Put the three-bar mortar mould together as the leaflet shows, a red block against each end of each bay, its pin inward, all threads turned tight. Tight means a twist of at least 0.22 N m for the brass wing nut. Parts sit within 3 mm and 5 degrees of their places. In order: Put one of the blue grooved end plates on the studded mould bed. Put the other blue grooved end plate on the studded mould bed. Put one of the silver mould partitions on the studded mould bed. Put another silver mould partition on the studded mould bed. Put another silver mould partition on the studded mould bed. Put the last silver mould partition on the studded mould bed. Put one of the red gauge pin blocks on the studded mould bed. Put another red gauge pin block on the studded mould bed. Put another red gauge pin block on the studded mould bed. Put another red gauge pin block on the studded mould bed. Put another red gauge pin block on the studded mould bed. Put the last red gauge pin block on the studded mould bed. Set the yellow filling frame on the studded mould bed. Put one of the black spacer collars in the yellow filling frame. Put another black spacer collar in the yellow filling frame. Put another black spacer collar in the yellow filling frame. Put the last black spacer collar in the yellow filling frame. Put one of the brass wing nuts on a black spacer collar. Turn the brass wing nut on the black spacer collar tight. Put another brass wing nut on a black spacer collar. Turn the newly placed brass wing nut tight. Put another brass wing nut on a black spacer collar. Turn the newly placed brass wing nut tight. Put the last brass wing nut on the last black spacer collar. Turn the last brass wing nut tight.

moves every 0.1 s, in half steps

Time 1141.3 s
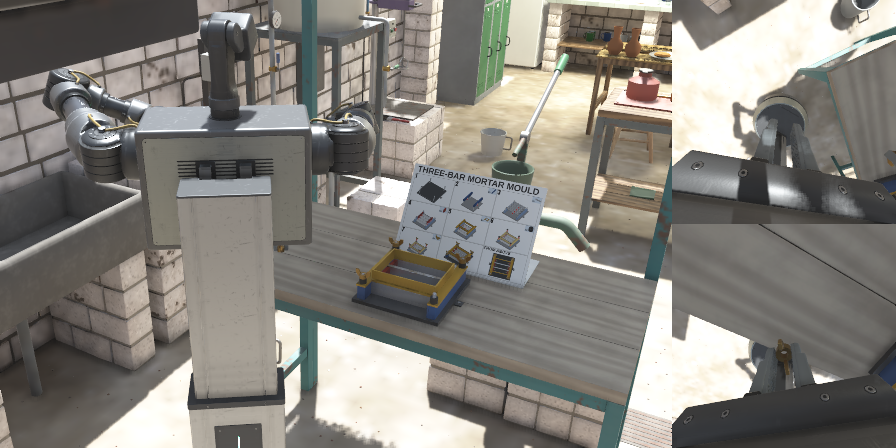C526 R464742709500600500599500514020e518648717 L384716695500600500592500540019e329621693

R572492461500540500500e566490490
R574492461499540498500e560476492
R572492461498538499500e559480488
R573492463498538501500e569490481
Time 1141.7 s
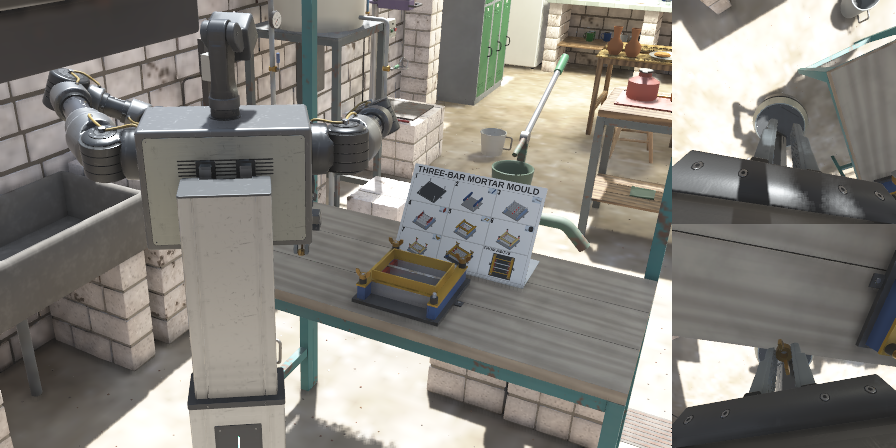C526 R479740701500600500599500485020e531644715 L384716695500600500592500540019e329621693

R573494463500538500500
R575494463500538500500
R572494461500538500500
R574494461499538498500
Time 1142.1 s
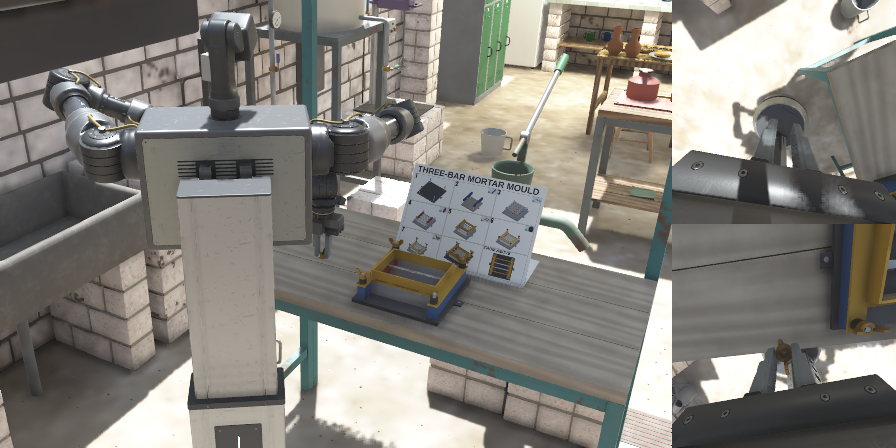C526 R493739694499600500592501462020e547644709 L384716695500600500592500540019e329621693

R574496461499538498500
R572496461498538501500
R572496461498538501500
R575496463500538500500
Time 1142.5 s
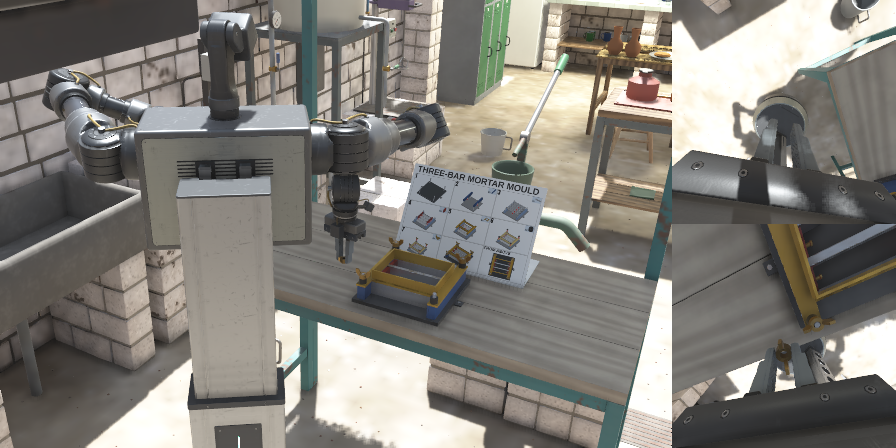C526 R510738685500600500576500435020e564644699 L383717695500600500592500540019e329621693

R575498463500538500500
R574498461500540500500
R572496461499540498500
R572498461499538498500
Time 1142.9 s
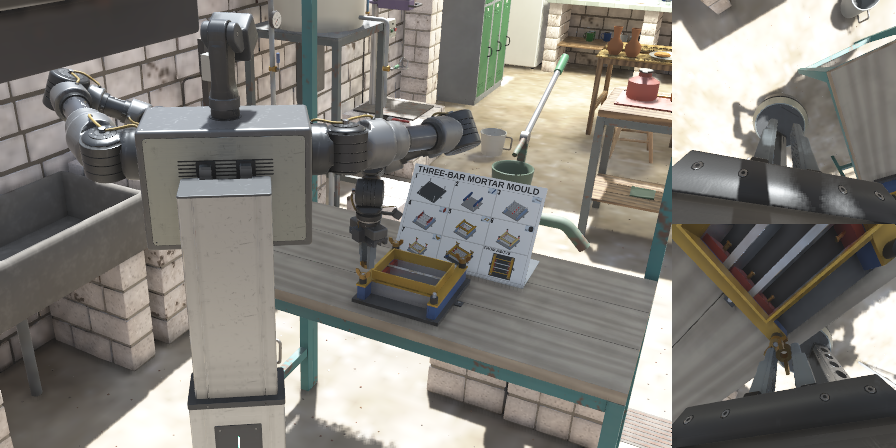C526 R523738678499600500557500418020e581643682 L384716695500600500592500540019e329621693

R573500463500538500500
R572500461500538500500
R574500461500538500500
R574500461499538498500
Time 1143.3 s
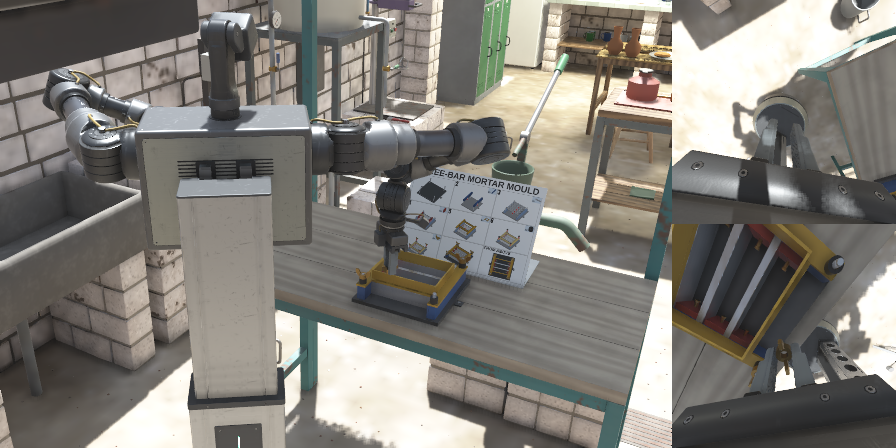C526 R539738670500600500532500405020e594641658 L384716695500600500592500540019e329621693

R573502463500538500500
R573504463500538500500
R573506463502538499500
R572508461501538498500
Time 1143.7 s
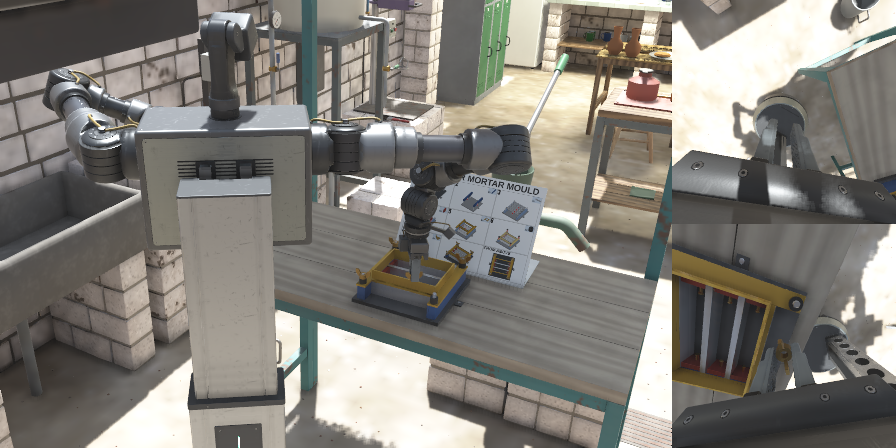C526 R554738662500600500505500400020e601637633 L384716695500600500592500540019e329621693

R565514465500534500500e504488410
R553520473500528500500e499496436
R533518483500518500500e499498465
R514510492e500500485
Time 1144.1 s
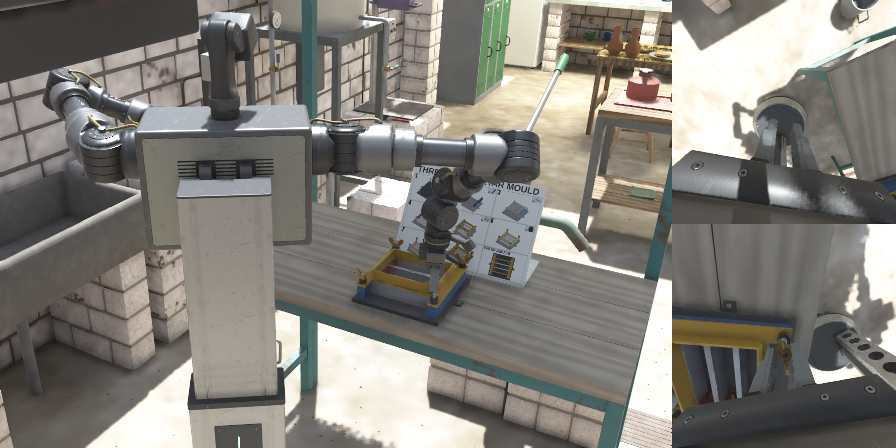C526 R567742655500600500481500402020e601635619 L384716695500600500592500540019e329621693

R504502499
hold
hold
hold
hold
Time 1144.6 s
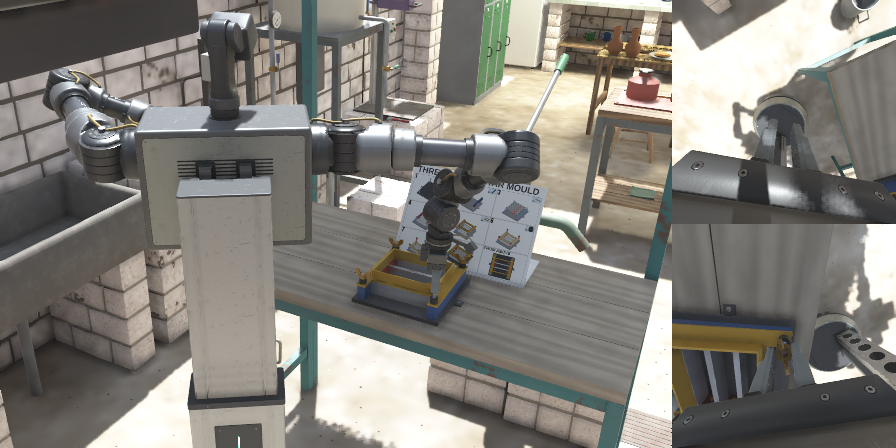C526 R568742655500600500480500402020e601636618 L384716695500600500592500540019e329621693

R498500501500502500500
hold
R498500501
hold
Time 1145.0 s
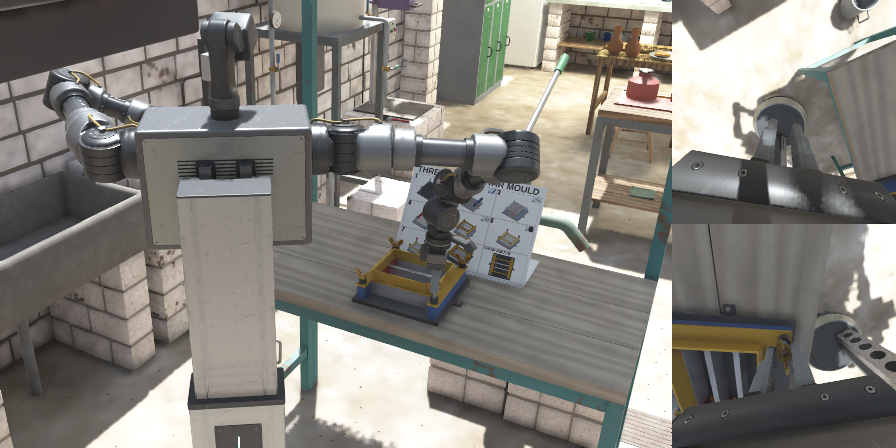C526 R568743655500600500480500402020e601636618 L384716695500600500592500540019e330621693

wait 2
R500504500
R501508502
R501510502500498500500
R500512500
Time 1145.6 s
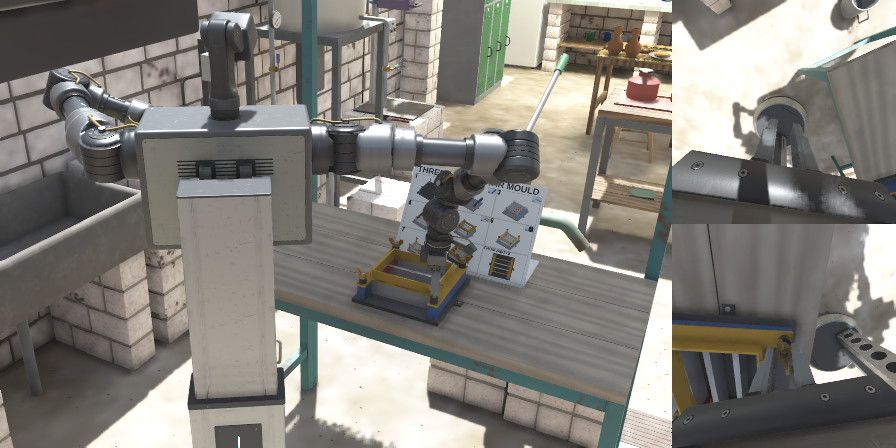C526 R568744655500600500480500402020e601636620 L384716695500600500592500540019e329621693

R499512498
R500510500e502496514
R498508501e500496515
R498504501500508500500e500498508
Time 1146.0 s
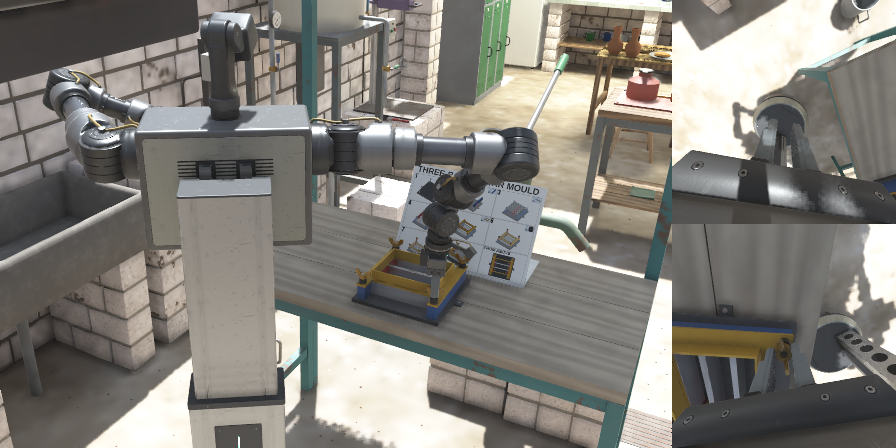C526 R568746655500600500480500402020e601635622 L384716695500600500592500540019e329621693

R498502501500546500500
R498502501500588500500
R498502501500610500500
R498502501500616500500
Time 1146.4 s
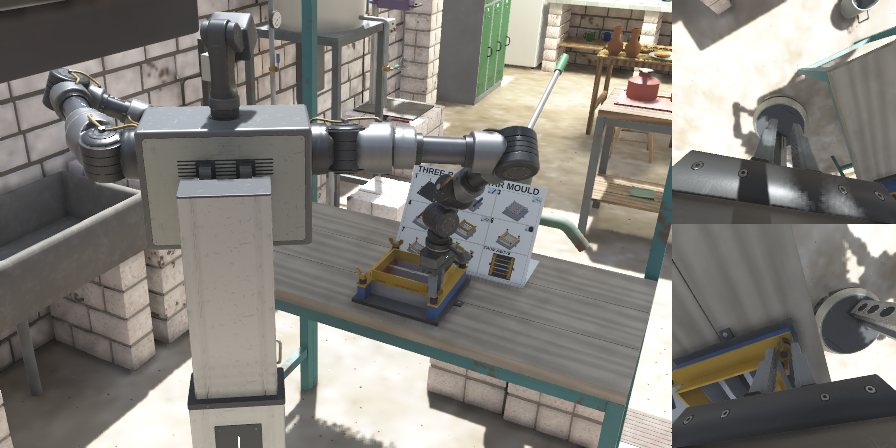C526 R568746655500600500434500425020e601635623 L384716695500600500592500540019e329621693

R498502501500616500500e499504498
R498502501500618500500
R498502501500616500500
R498502501500610500500
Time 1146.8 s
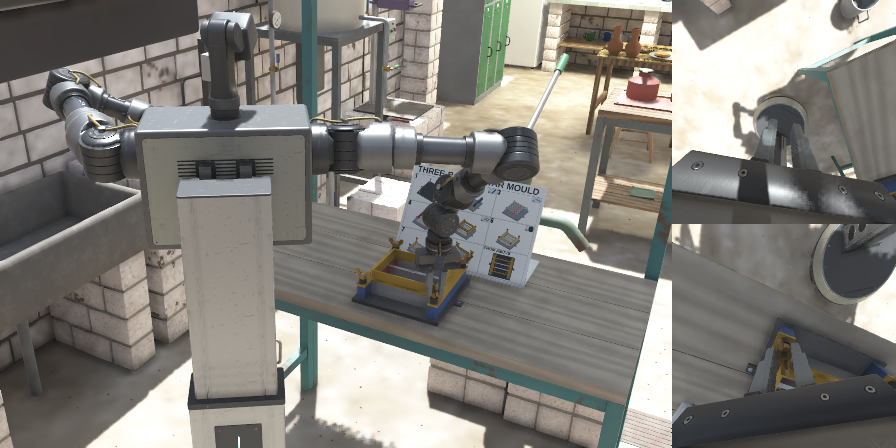C526 R568746655500600500400500497020e601635623 L384716695500600500592500540019e329621693

R498502501500570500500
R498502501500528500500
hold
hold
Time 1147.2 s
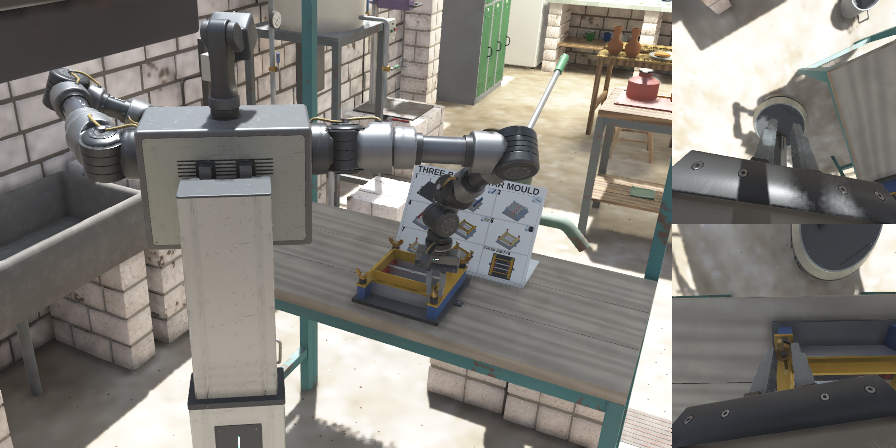C526 R568746655500600500404500529020e601635623 L384716695500600500592500540019e330621693

R498502501500500500525
hold
hold
hold
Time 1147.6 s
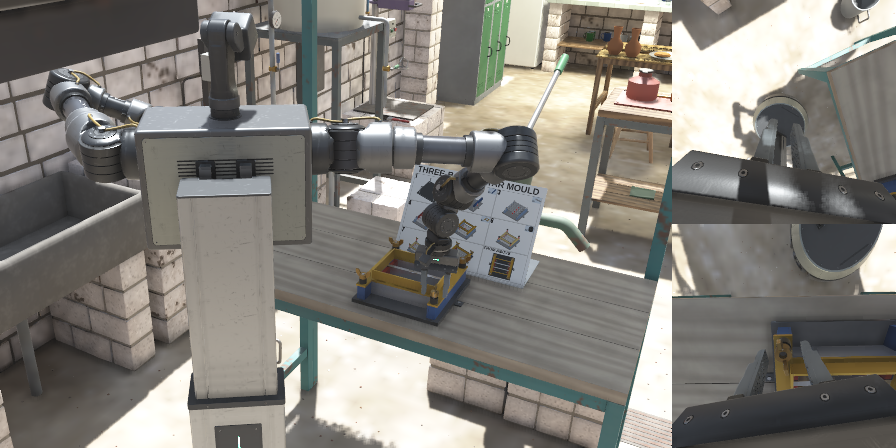C526 R568747655500600500404500529045e601635623 L384716695500600500592500540019e329621693

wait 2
R500498500500498500500
R503488503500488500500
R509478510500476500500
R522482527500470500500e500500494
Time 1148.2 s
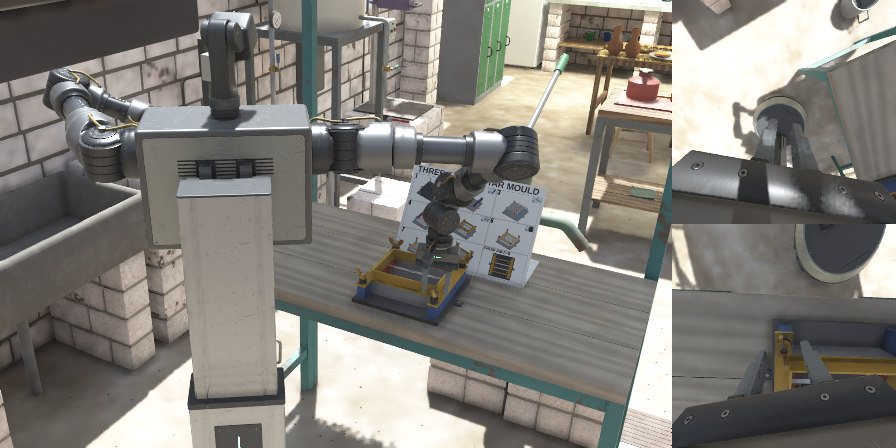C526 R568744656500600500402500520045e601634622 L384716695500600500592500540019e329621693

R537494542500468500500e500506506
R550500530500468500500e500502494
R553502504500468500500e499496475
R541502470499470498500
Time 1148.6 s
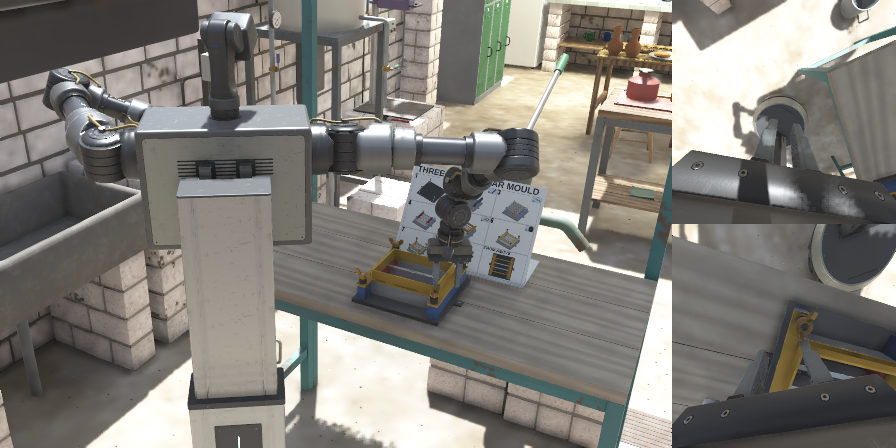C526 R577744661499600500400499497046e601635620 L384716695500600500592500540019e329621693

R525500447499470498500
R496498441500470500500
R472500452500468500500
R451500480500468500500
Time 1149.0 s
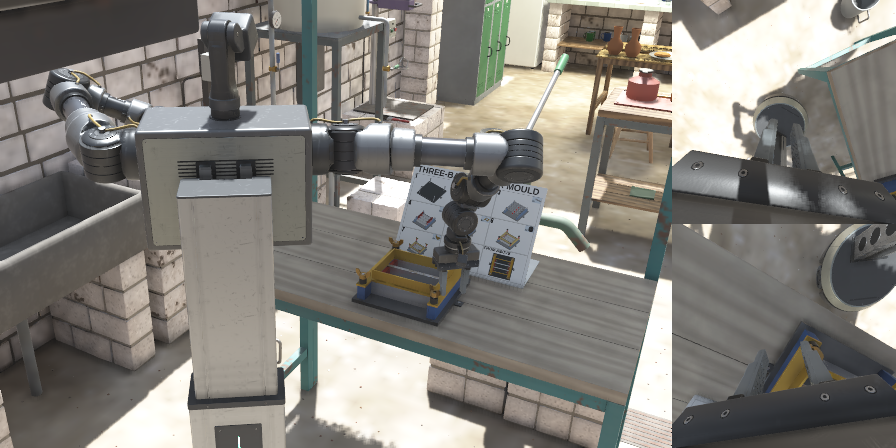C526 R578744651500600500403500475045e600632611 L384716695500600500592500540019e329621693

R443500512500468500500
R448500546500468500500
R464500564500470500500
R488500570500470500500
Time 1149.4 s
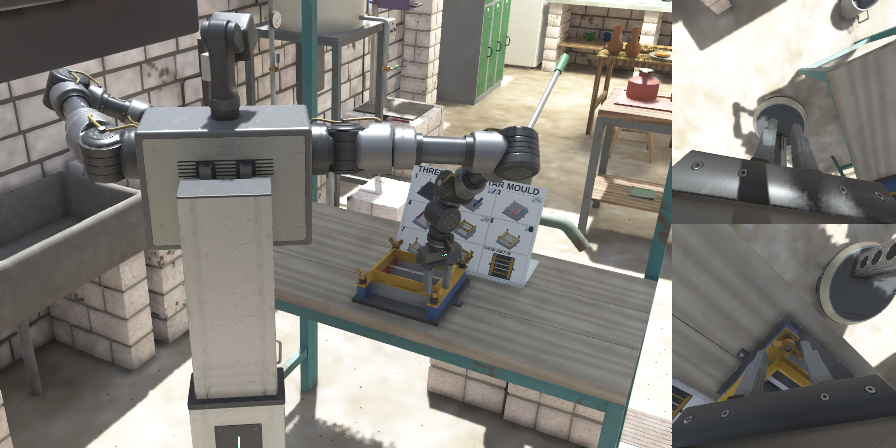C526 R568744658500600500411500454045e601635623 L384716695500600500592500540019e330621693

R517500560500470500500
R543500534500468500500
R553500504500468500500e500498469
R548502472500470500500
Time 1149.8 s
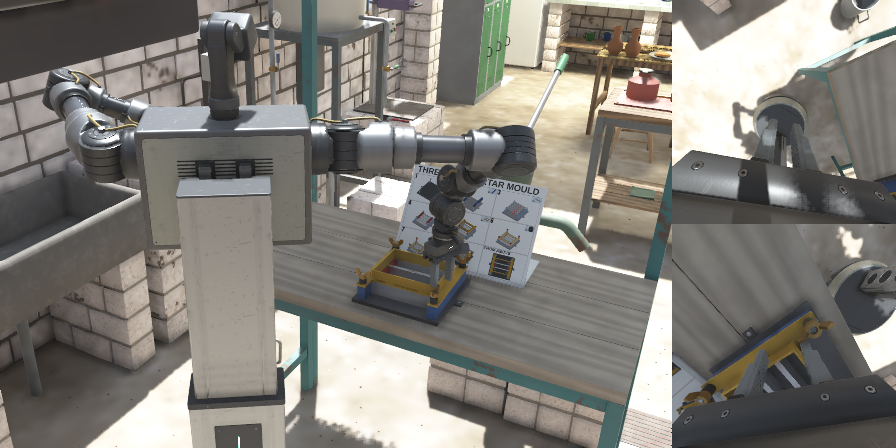C526 R575744665500600500424500435045e601635626 L383717695500600500592500540019e330621693

R532502452500470500500
R503500445500470500500
R475500453502468499500
R447500475500468500500
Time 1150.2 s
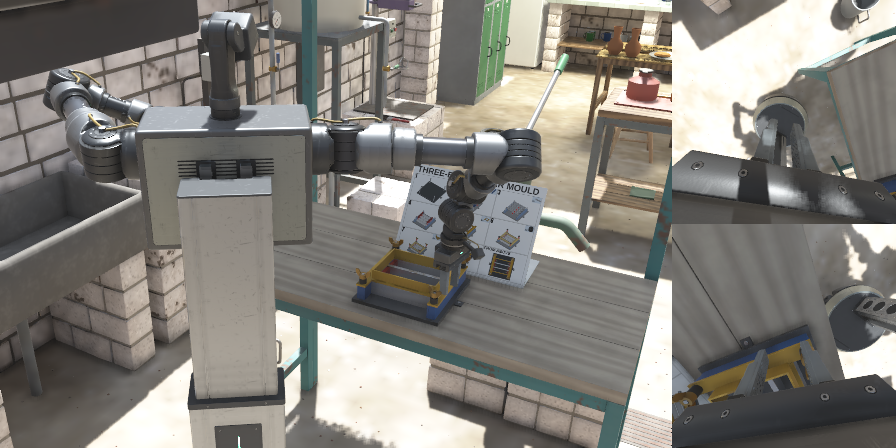C526 R576744656500600500440500420045e601634616 L384716695500600500592500540019e329621693

R432500500500468500500
R434500531498468501500
R450500551498470501500
R481500559500470500500
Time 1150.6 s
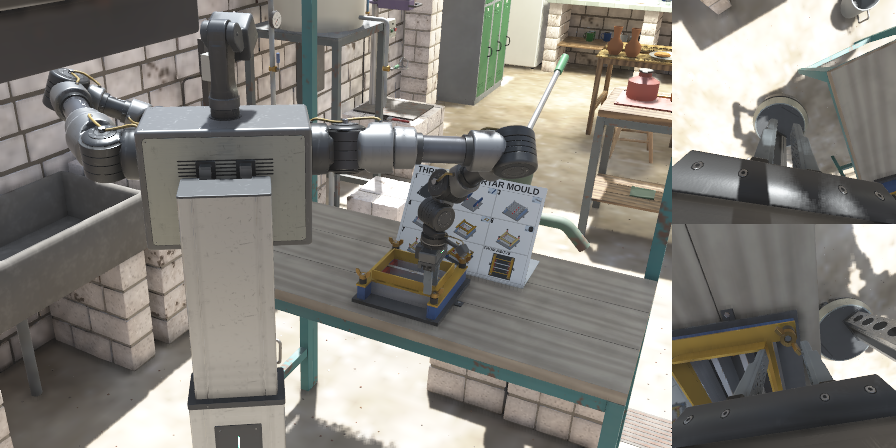C526 R564744660500600500461500408046e601636629 L384716695500600500592500540019e330621693

R511500555500470500500
R540500532500470500500
R557500509502470499500
R554500479502470499500
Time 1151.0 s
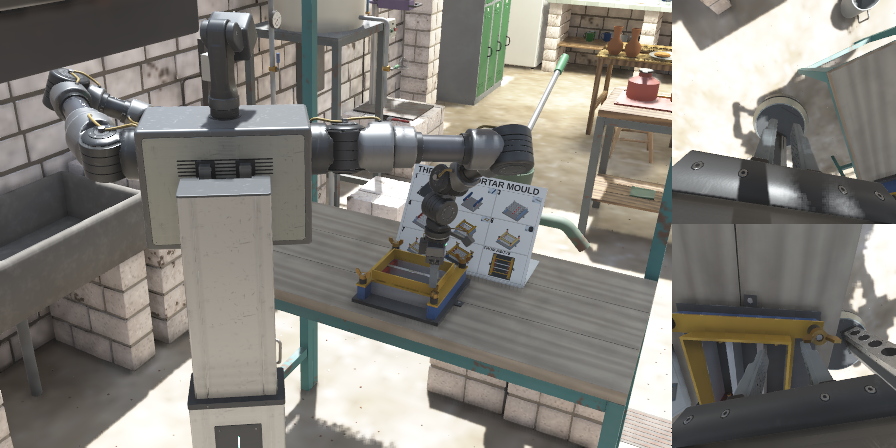C526 R570744668500600500482500402046e601636631 L383717695500600500592500540019e330621693

R538500458500468500500e502492439
R504500447500468500500
R472500450500468500500
R444500462500468500500
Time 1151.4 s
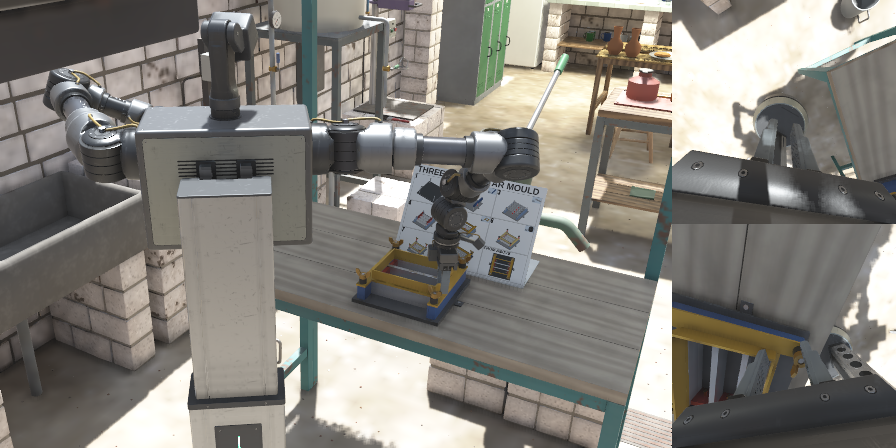C526 R572744659500600500505500400045e601635621 L384716695500600500592500540019e329621693

R429500482500470500500
R430500509498470501500
R447500533498470501500
R478500550500470500500
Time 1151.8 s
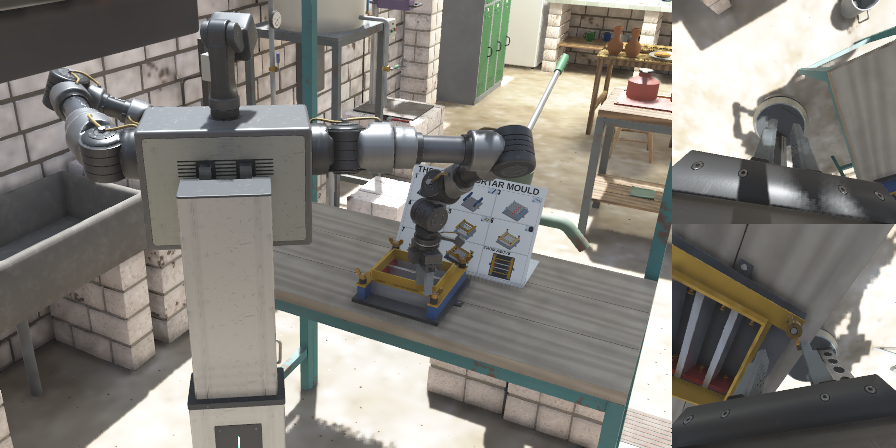C526 R560744659500600500527500404046e601637632 L384716695500600500592500540019e330621693

R509500554500470500500
R538500541501468502500
R553500520501468502500
R551500488502470499500
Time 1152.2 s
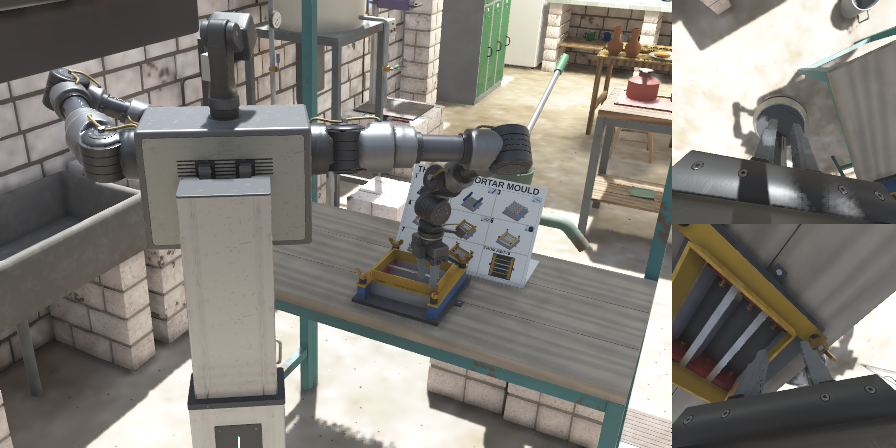C526 R564745667500600499546500411045e600637633 L383717695500600500592500540019e330621693

R537500461502470499500
R509500443502468499500e502492441
R480500437499468498500e501498458
R453500444499470498500
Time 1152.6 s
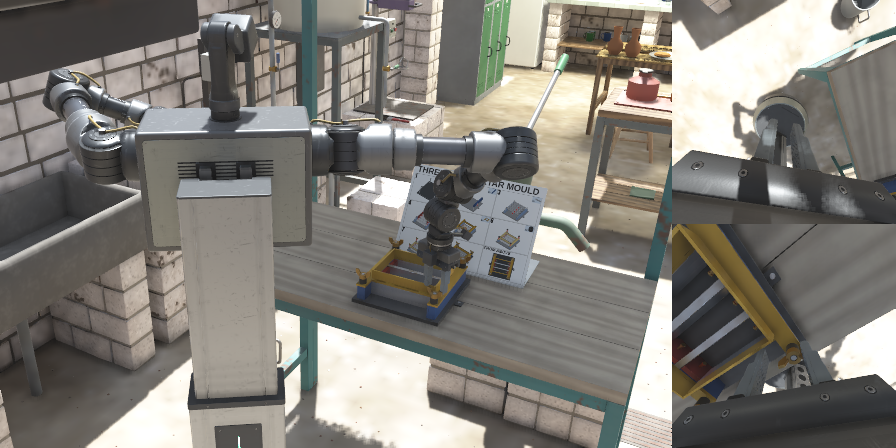C526 R569745659500600501564501423045e601636623 L384717695500600500592500540019e329621693

R444500464500470500500
R478504487498470501500
R522506506498468501500e500492500
R539510512500468500500
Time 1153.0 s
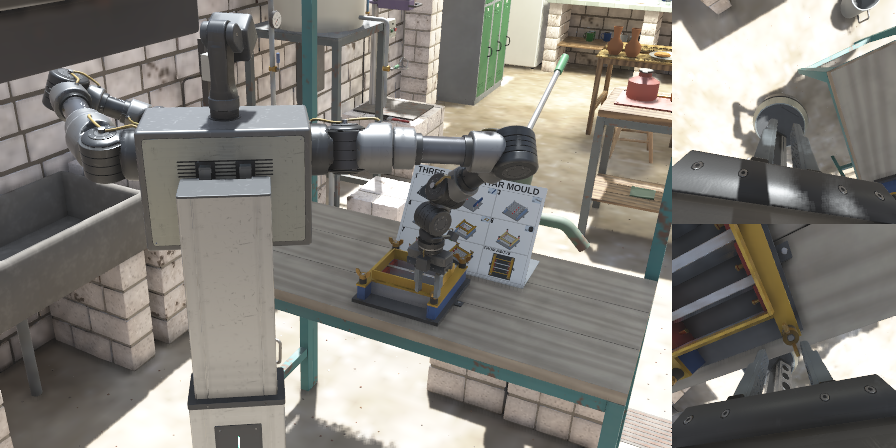C526 R564745654500600500582499442045e601635624 L383717695500600500592500540019e329621693

R529512508501472502500
R514510504501482502500
R502506501
R498504501
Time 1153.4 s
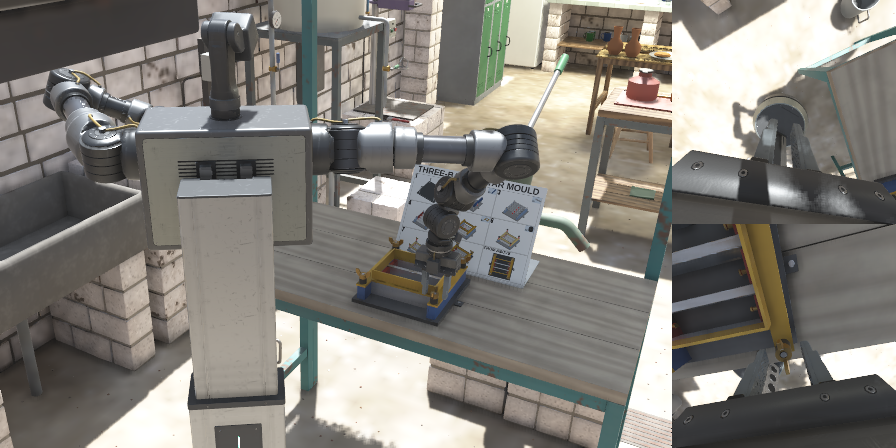C526 R568747655499600500589501454045e601635624 L384716695500600500592500540019e329621693

hold
hold
hold
hold
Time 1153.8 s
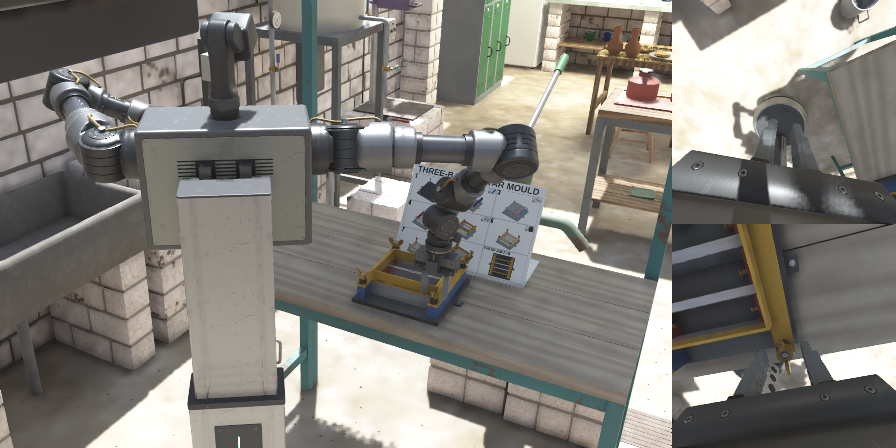C526 R568748655500600500589500454045e601635625 L384716695500600500592500540019e329621693

hold
R500498500499500498495
hold
R498500501500500500500
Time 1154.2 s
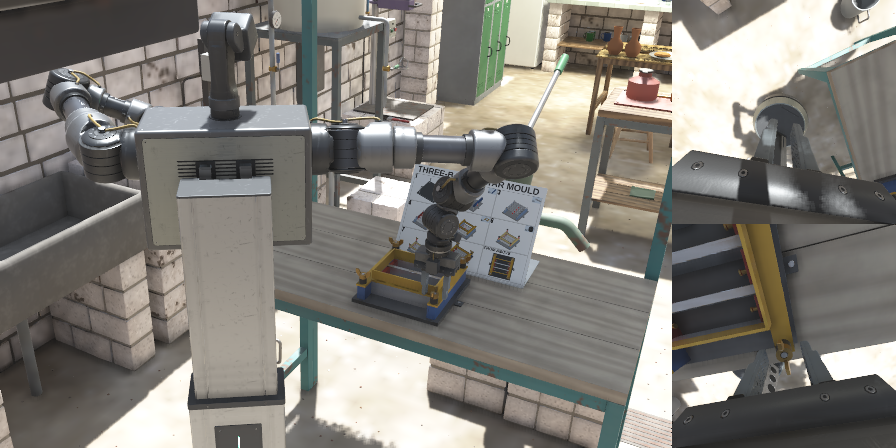C526 R568748655500600500589500454041e601635625 L384716695500600500592500540019e329621693

R499500498500500500495
R499500498
R500500500500500500495
hold
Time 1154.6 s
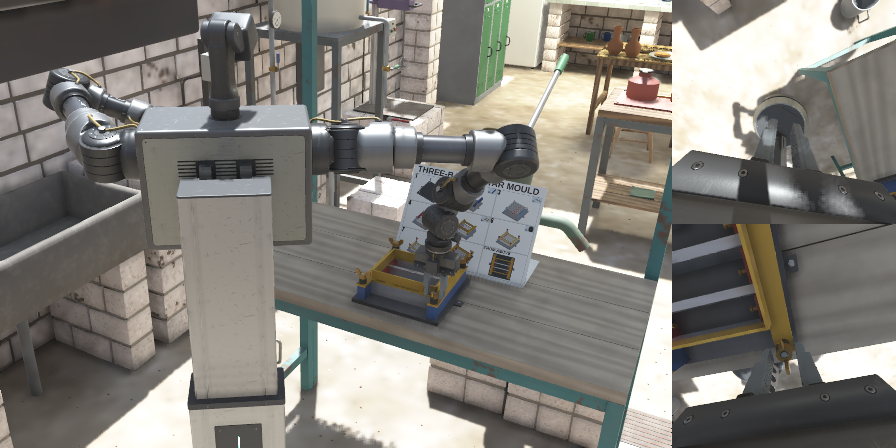C526 R568748655500600500589500454031e601635625 L384716695500600500592500540019e329621693

R500500500500500500495
hold
R500500500500500500495
hold
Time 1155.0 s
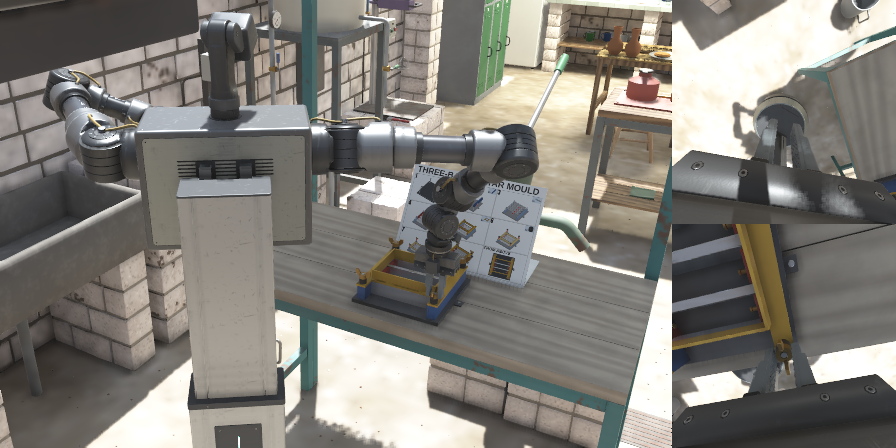C526 R568748655500600500589500454021e601635625 L384716695500600500592500540019e329621693

R498500501500500500495
hold
R498500501500500500495
R498500501500522500500
R498500501500560500500
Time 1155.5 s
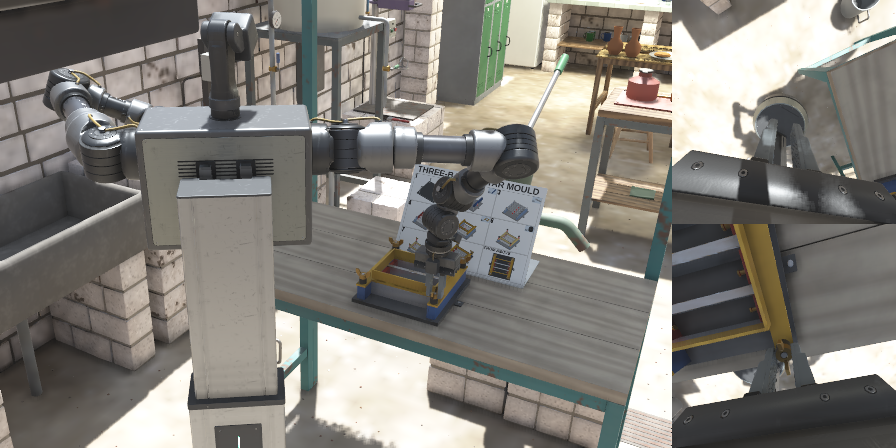C526 R568748655500600500586500449021e601635625 L384716695500600500592500540019e329621693

R498500501500590500500
R498500501500600500500
R498500501502602499500e500502494
R498498501502602499500
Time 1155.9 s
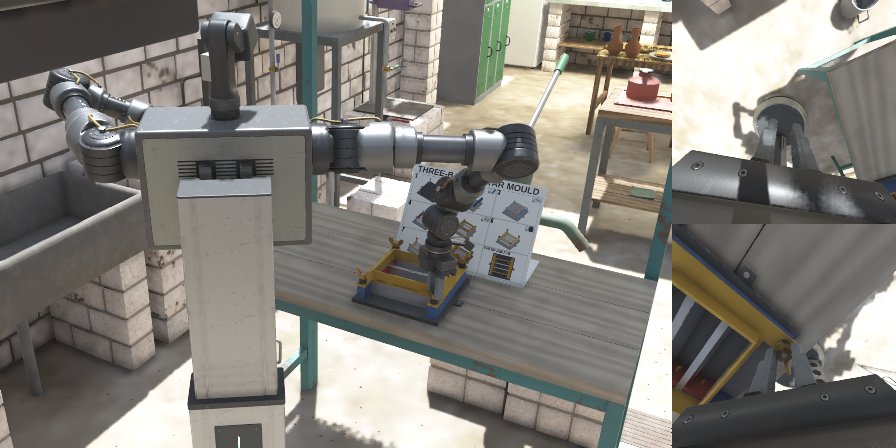C526 R568748655500600500544500410021e601635625 L384716695500600500592500540019e329621693

R498498501500602500500
R498498501501602502500
R498498501501602502500
R498498501500602500500
